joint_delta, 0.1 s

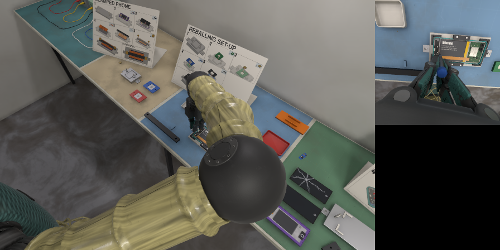R joints 138 42 26 106 -60 -59 -115, 718 -341 102, 0 0 -100, -50 -86 0, 8. Torso joints 545. Base. Camera 218 -550 856, 52 26 -81, 44 -90 -1

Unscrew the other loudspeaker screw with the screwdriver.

R513459462495543534748498 B500500500
